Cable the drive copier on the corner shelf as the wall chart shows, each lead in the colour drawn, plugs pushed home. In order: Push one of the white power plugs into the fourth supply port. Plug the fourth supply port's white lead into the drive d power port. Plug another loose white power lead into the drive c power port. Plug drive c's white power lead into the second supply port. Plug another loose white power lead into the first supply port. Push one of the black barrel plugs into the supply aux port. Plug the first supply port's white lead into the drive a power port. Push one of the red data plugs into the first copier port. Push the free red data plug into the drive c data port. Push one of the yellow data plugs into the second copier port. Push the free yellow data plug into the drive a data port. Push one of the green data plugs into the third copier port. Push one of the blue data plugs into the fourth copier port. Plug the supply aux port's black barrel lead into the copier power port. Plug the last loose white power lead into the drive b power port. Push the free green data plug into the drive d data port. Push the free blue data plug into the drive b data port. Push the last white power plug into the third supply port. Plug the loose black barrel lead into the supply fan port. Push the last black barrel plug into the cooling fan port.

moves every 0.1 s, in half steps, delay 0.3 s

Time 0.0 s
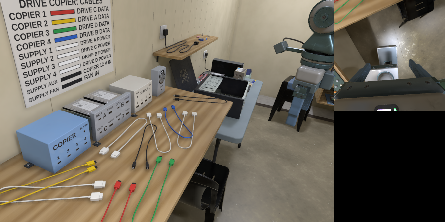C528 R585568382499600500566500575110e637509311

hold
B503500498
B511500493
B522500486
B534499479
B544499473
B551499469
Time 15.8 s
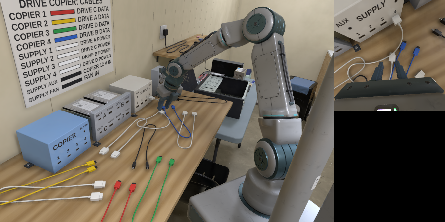C528 R503628498479594526579500562033e572524436

R482514513501500501500
R475504511505500506500
R476500503509500508500
R482500497518500511500
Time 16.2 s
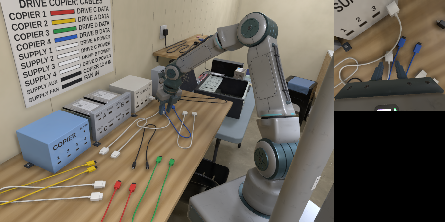C528 R503634499485596521580500560033e570529442

R490502498522500516500
R496504498519500515500
R499506499514500509500
R499506499507500505500
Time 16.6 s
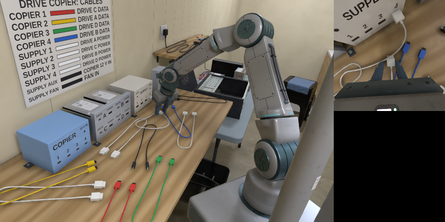C528 R499635500479594528580500559033e568528440

hold
hold
R497502505
R494502508
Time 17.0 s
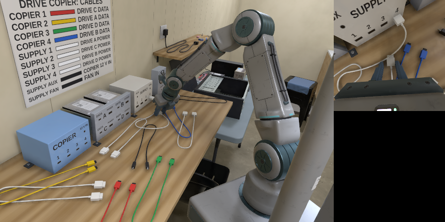C528 R498635500472588538580500560033e565525435

hold
hold
R500502503
hold
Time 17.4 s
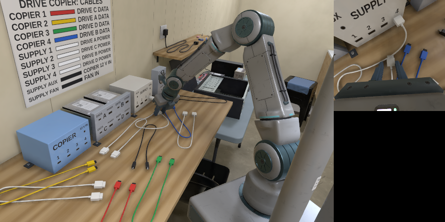C528 R497635501472588538580500560033e565526436

R500502503500500500467
hold
hold
hold
hold
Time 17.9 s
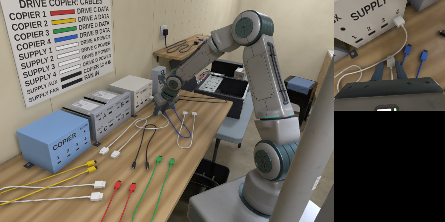C528 R497635501472588537580500560031e565526436

hold
R501500499
R508486491500498500500
R515474481500496500500
R512476484500496500500
R505492493
hold
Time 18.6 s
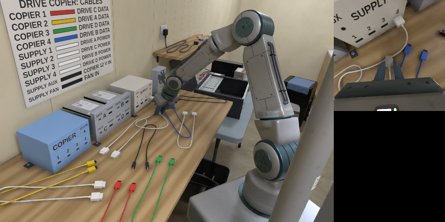C528 R498633500471588537580500561022e567524434

hold
hold
R508486461500490500500
R509474425500478500500
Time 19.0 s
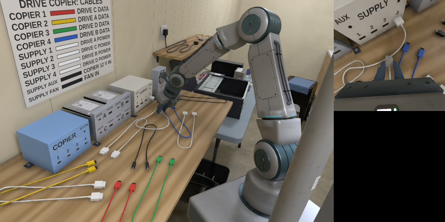C528 R499632498471588537579500562022e569523433

R484460421500472500500
R444456440500470500500
R418458458499470499500
R410464468500472500500
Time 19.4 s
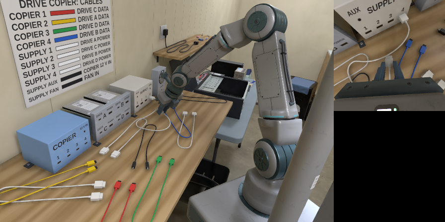C528 R501627488467588534572500569022e574519427

R413496481499472501500e477528547
R421532495499474501500e468542563
R443550505500480500500e468542558
R467544508501488501500
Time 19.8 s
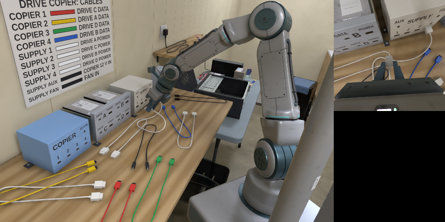C528 R483619479461588526555500583022e571522431

R487524503501494501500
R497508503
hold
hold
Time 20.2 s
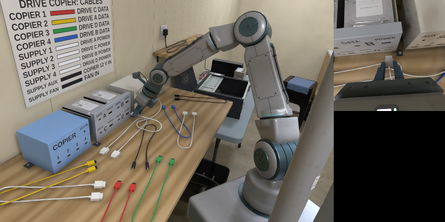C528 R473628480458588521545500590022e566528440

hold
hold
R491500502499500501500
R484500506
R483500507
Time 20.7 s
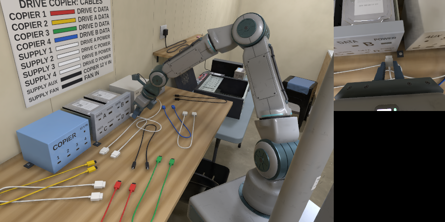C528 R472629480458588521544500590022e566529441

R485498508
R487498506
R487500506
R485498508
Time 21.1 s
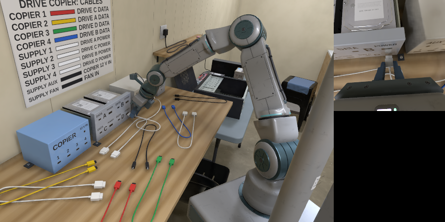C528 R469629481457588520544501590022e564531442

R484500509
R480500510
R477500513
hold
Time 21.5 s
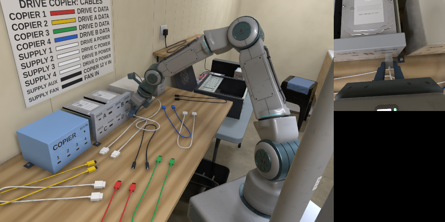C528 R468629482459589519544501590022e563532444

hold
R496500504501502504500
R503500500
R504500499
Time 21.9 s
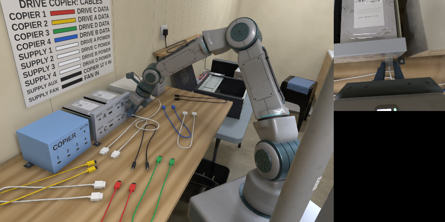C528 R467629483459589519543501590022e562533444

hold
hold
R503498497500500500511
hold
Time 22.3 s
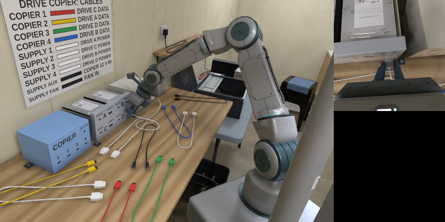C528 R467629483457588520544501590022e562532444

hold
hold
R504490499500498500500
R513472494500494500500
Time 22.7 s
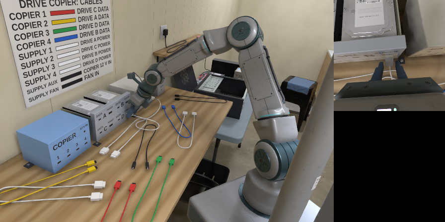C528 R467629482457588520544501590033e563532443

R515460481500486500500
R509462465500478500500
R498474459499472499500
R491488463499466499500
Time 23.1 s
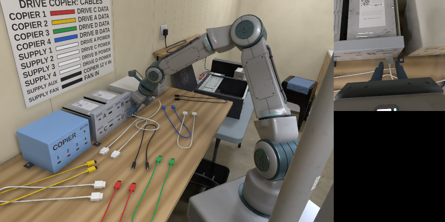C528 R469625481456588519541501591033e565530443

R487496464500464500500
R483498459500464500500
R480498451500464500500
R479500446500464500500
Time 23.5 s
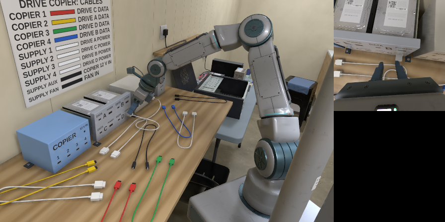C528 R468620473454588508520501598033e571530444

R478502445500464500500
R477500443500464500500e492530531
R477500443500464500500e490532531
R481500445500464500500e484530525
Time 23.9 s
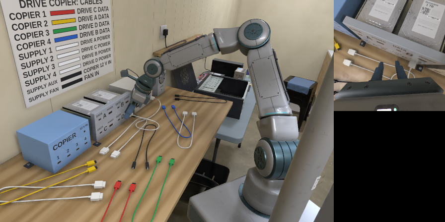C528 R464620462453588496492500600033e572534450

R479500443500462500500e480528520
R479500443499462501500
R479500443499464501500
R479500446500464500500
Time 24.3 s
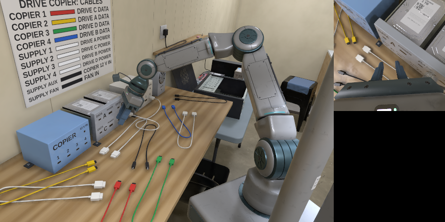C528 R460620450456588484466500594033e570540455

R480500451500464500500
R485502459500464500500
R491502465500466500500
R492504467500466500500
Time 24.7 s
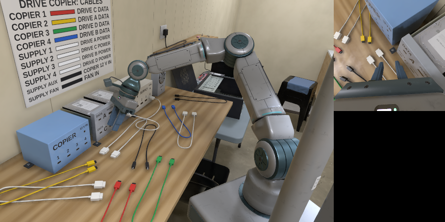C528 R455620438462588472441500581033e564547459

R489512467500468500500
R487524464500474500500
R489524470500482500500
R495512486
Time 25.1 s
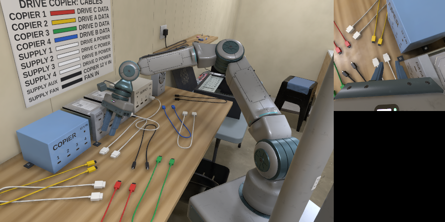C528 R453621430471588463422500562033e557553461

R500502497500498500500
hold
R500498500
hold
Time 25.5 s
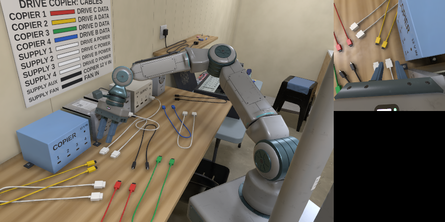C528 R451625425475588460415500553033e552557462

hold
R500498500
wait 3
R500518500500500500505
R501536499
R501540499
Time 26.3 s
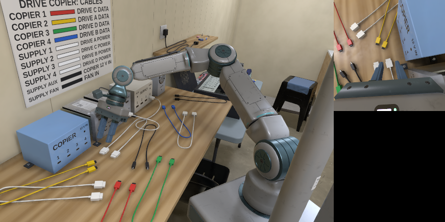C528 R451624425475588460415500553033e552557462

R501536499
R501532499e497518508
R501526499e497516508
R500514500
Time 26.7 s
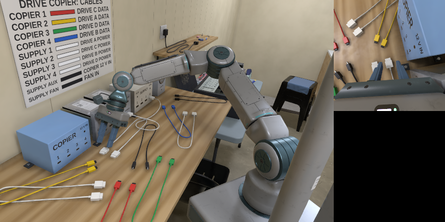C528 R451630425475588460415500553038e551559462

hold
hold
R501502501
R501502504
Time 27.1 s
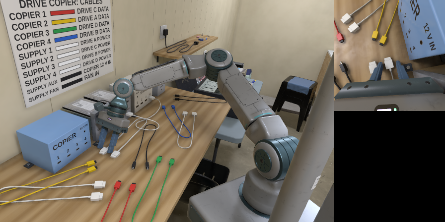C528 R451635425475588460416500554038e550562464

hold
hold
R503502503500502500462
hold
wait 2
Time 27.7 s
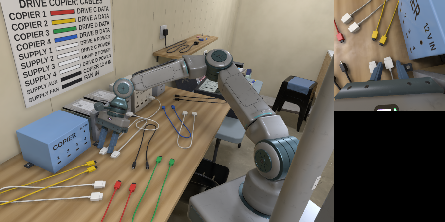C528 R451635425475588460415500553037e550562464

R503494500500502500500
R507476496500506500500
R515464492500516500500
R525464489500528500500
R532468488500534500500
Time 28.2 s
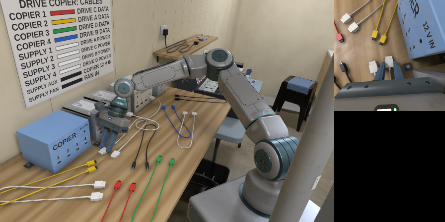C528 R452634425474588460417500555022e552560464

R533470489500536500500
R530472495500538500500
R525476504500538500500
R520480514499536499500
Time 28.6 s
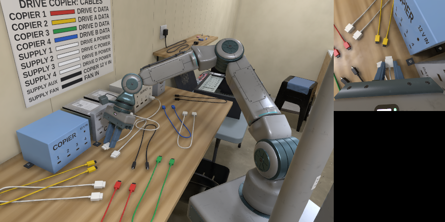C528 R457627423466588467430500572022e561546458

R516486524499536499500
R509492532500538500500
R505496539501538501500
R501498547501538499500
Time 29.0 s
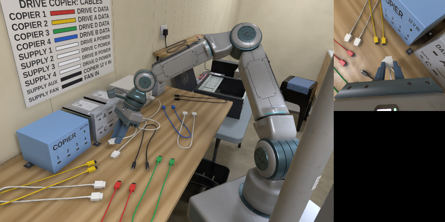C528 R462622424459588476450500587022e566537451

R500498554501538499500
R500500554500538500500e496482471
R500500551501538501500e492484473
R499502547500536500500e486484467
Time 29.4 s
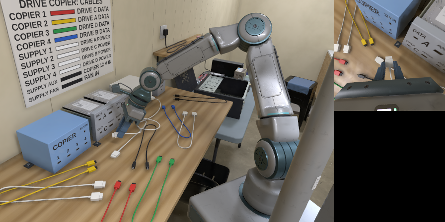C528 R463621432454588489476500597022e568529442

R498504540500536500500e478482460
R496510538501538499500e473486463
R492516542503538500500
R488526540501536501500
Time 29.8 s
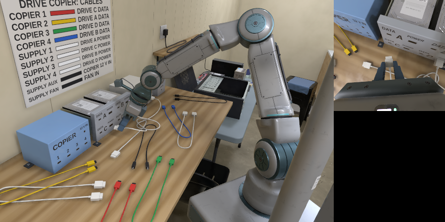C528 R463622443453588502504501600022e566525435

R485532532500536500500
R487528519501528499500
hold
R500502503
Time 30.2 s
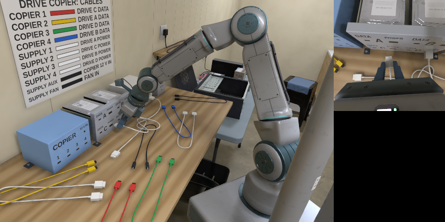C528 R461625452455588515532500595022e559524429

hold
R500500500
hold
hold
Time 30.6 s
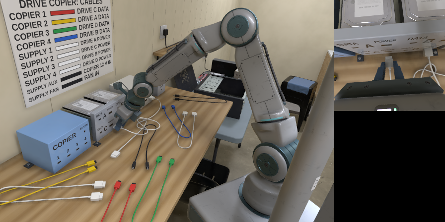C528 R459629454458588521543500590022e553524426

R501500499
hold
hold
R500500500
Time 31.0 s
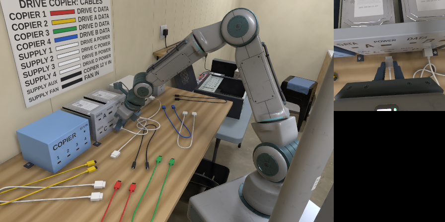C528 R459629454458588521543500590022e553524426

hold
R499500501499500501500
R488500505
R478500511500502503500
R477500510
R483500507
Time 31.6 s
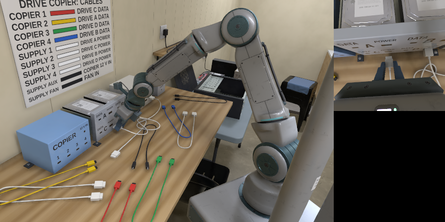C528 R458629455457588520543500590022e552525427

R487500506
R483500507
R480500510
R478500511
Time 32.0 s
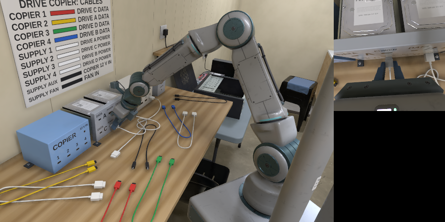C528 R455629456457588520544501590022e550526428

hold
hold
R497500503
R504500499
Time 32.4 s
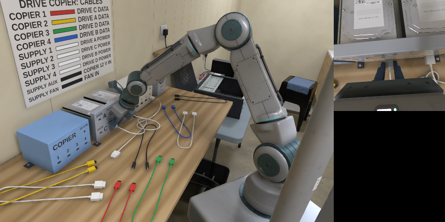C528 R454629457458589520544501590022e549528429

hold
R504500499
hold
hold
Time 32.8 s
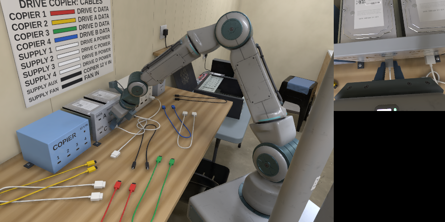C528 R454629457456588521544501590022e550527428

R504500499499500499511
hold
hold
hold
R504490496500498500500
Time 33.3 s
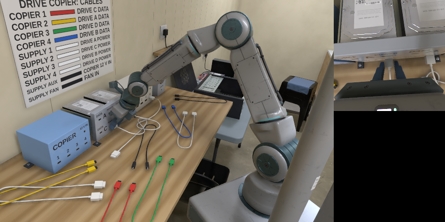C528 R454629457457588520544501590033e550527428

R512474492500494500500
R518466490500486500500
R515470487500474500500
R510478481500466500500
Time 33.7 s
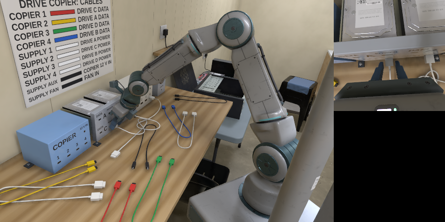C528 R455628456457588520543501590033e551527428

R507484472500464500500
R506490468500464500500
R503496470499464499500
R501498477499464499500
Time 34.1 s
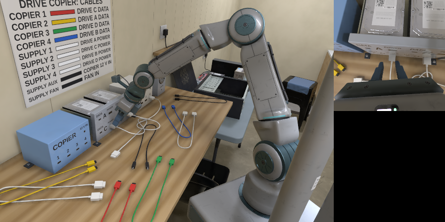C528 R458622452454588511524500597033e559525431

R501498477500464500500
R503498473500464500500e518530548
R502498469500464500500e515534548
R502500472499464501500e510532542
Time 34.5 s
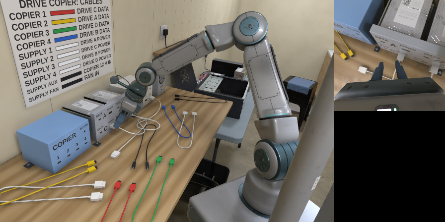C528 R458620446453588498497500600033e564528439

R502500469499464501500
R502500466500464500500
R502500466500464500500
R502500469499464499500
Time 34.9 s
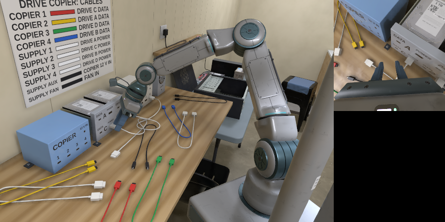C528 R459620439455588484467500594033e568536450

R505502472499464499500
R504502475500464500500
R503502476500464500500
R504502478500464500500
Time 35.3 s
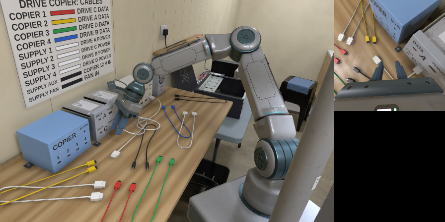C528 R460620433461588474446501584033e567541455

R504502480500464500500
R506504479500464500500
R505506472500466500500e478534517
R505512469500466500500
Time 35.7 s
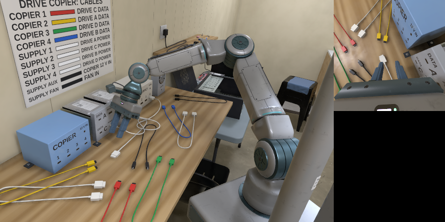C528 R461621428470588463423500563033e564550461

R504518475500466500500
R504518483500474500500
hold
hold
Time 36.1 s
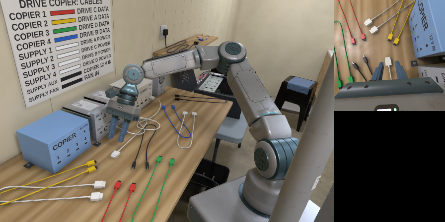C528 R462623422479588458410500544033e560555464

R500500500
hold
hold
R500516500
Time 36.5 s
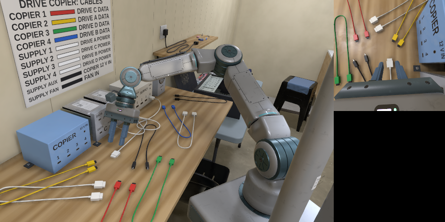C528 R462624421483588456407500536033e557558465

R500534500
R499540499
R499534499
R501530499
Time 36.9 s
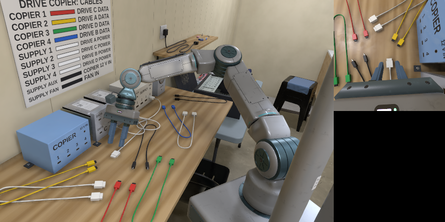C528 R462628421483588456407500536033e557560465

R501526501
R501516501
hold
hold
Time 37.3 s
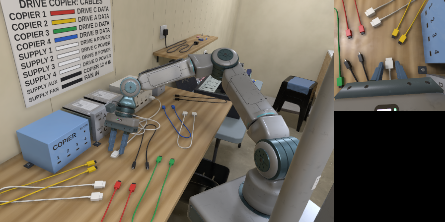C528 R462634421483588456407500537033e556562466

R501504501
R503504503
R502504506
hold
hold
R503504503501500499467
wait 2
